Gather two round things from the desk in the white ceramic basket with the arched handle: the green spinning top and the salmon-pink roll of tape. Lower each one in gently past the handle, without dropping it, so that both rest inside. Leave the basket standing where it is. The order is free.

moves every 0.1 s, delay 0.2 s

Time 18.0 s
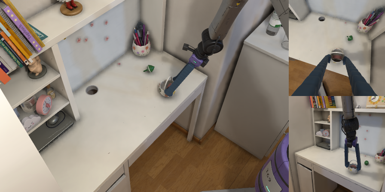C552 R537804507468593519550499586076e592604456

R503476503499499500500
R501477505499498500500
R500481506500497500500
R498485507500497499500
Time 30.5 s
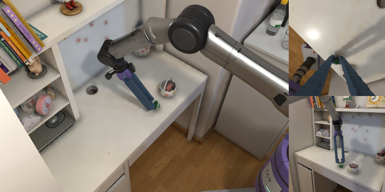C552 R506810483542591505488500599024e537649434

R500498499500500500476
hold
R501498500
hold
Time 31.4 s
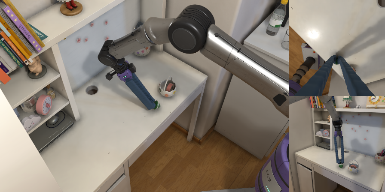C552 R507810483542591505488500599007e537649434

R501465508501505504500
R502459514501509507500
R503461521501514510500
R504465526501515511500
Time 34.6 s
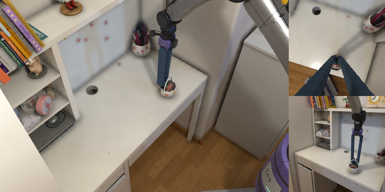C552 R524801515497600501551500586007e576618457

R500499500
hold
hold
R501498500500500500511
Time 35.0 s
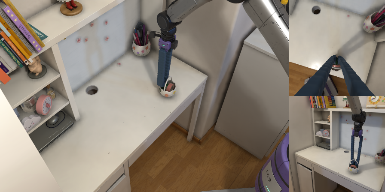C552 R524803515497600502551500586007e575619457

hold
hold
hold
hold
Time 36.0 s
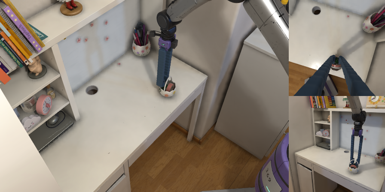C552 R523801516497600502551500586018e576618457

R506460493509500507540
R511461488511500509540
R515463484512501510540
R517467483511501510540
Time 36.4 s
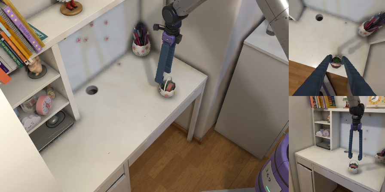C552 R524787514491599510551496586058e583603448

R517471483510500508540
R515478487508500506540
R509485491505500504540
R504492496502500501536
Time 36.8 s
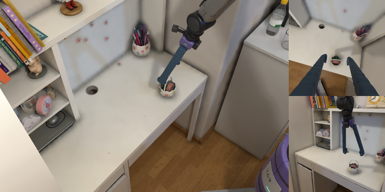C552 R531772507476593528553489584133e596584432

hold
hold
hold
R500499500500500500500
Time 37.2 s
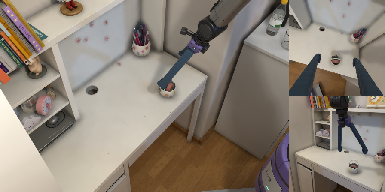C552 R533768505472590532553486584190e600580428

hold
hold
hold
hold
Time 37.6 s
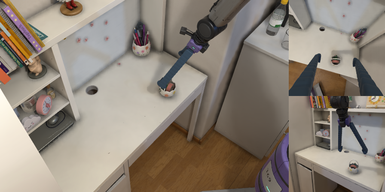C552 R533769505472590532553487584190e600581428

hold
hold
hold
hold
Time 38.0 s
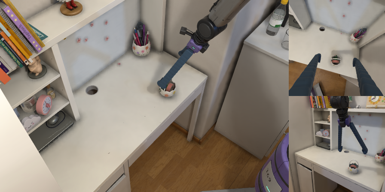C552 R533769505472590532553487584190e600581428

hold
hold
hold
hold
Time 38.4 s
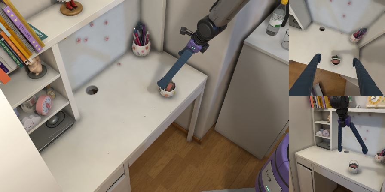C552 R533769505472590532553487584190e600581428

done
